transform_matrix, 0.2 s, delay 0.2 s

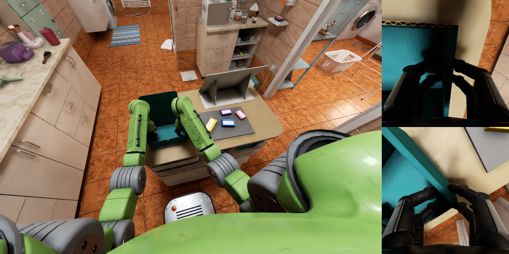R 478 -74 931, -1 0 -100, -64 -77 0, 9, tips 19 -13 142, 18 12 143, -18 14 143, -18 -8 141. L 537 139 903, 0 8 -100, 0 100 8, 3, tips 19 10 143, 18 -9 143, -18 -9 143, -18 10 143. Base. Head -14 57. Camera 101 -18 1599, 53 -13 -84, -24 -97 0
right matrix: 0.771 -0.637 -0.005 0.478 -0.637 -0.771 -0.002 -0.074 -0.003 0.005 -1.000 0.931; gripper: 0.009; thumb: 0.019 -0.013 0.142; index: 0.018 0.012 0.143; middle: -0.018 0.014 0.143; ring: -0.018 -0.008 0.141
left matrix: -1.000 0.000 0.000 0.537 0.000 0.996 0.084 0.139 0.000 0.084 -0.996 0.903; gripper: 0.003; thumb: 0.019 0.010 0.143; index: 0.018 -0.009 0.143; middle: -0.018 -0.009 0.143; ring: -0.018 0.010 0.143
base: 0.000 0.000 0.000
head: -0.245 0.993

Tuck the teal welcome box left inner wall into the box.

right matrix: 0.773 -0.635 -0.004 0.478 -0.635 -0.773 -0.003 -0.074 -0.001 0.005 -1.000 0.931; gripper: 0.000; thumb: 0.019 0.005 0.133; index: 0.017 -0.015 0.127; middle: -0.019 -0.014 0.126; ring: -0.019 0.014 0.128
left matrix: -1.000 0.000 0.000 0.537 0.000 0.996 0.086 0.138 0.000 0.086 -0.996 0.903; gripper: 0.000; thumb: 0.019 -0.013 0.128; index: 0.018 0.018 0.128; middle: -0.018 0.016 0.130; ring: -0.018 -0.023 0.120
base: 0.002 -0.046 0.070
